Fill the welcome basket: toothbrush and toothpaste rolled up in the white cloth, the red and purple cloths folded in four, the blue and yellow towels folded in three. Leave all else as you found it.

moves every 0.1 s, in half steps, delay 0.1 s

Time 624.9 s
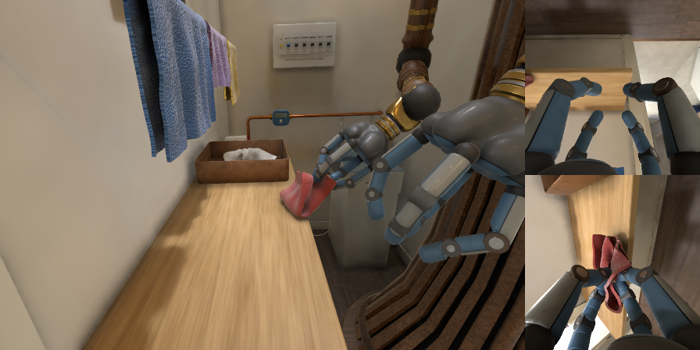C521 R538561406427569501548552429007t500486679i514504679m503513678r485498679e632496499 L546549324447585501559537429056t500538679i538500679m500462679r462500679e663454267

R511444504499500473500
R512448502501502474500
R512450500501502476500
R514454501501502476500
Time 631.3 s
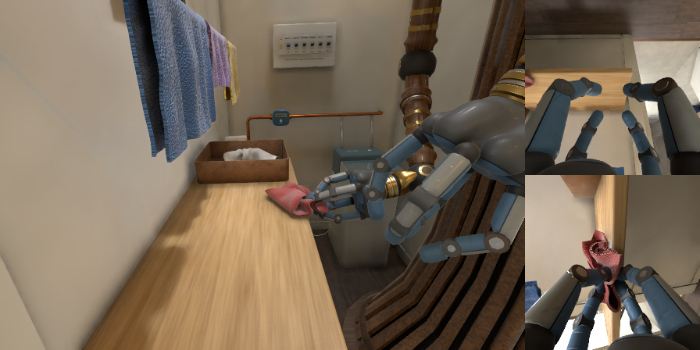C521 R533584408403522501515569429007t500485680i515503679m503512677r485495679e626500482 L547549324447585500559537429056t500538679i538500679m500462679r462500679e663454267

Rt500503498i496497497m497499499r504504497
R499502504500500498500t500497499i502497499m497506501r497504499
R499498504t500499499m497505501r499505499
R497496504500500500500t500494499i505496499m497509501r495506499
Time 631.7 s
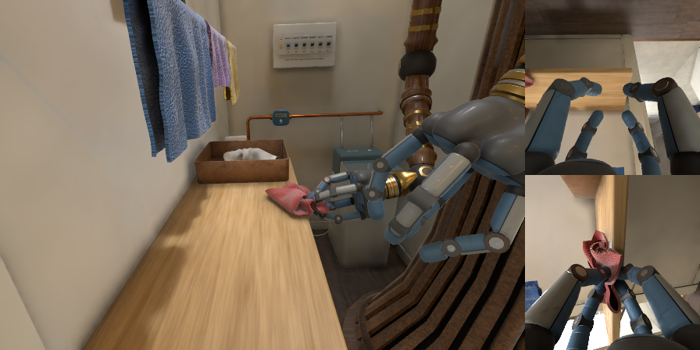C521 R533583408402522501515569429013t500483679i517502679m501515678r483496679e626500482 L547549324447585500559537429056t500538679i538500679m500462679r462500679e663454267

R497496504t500496500i503497499m498506501r497506500
R500496502t500492500i507497499m499509501r492505500
R500496502m500504500
R500496502500500502500t500491500i506500500m500505500r490502500
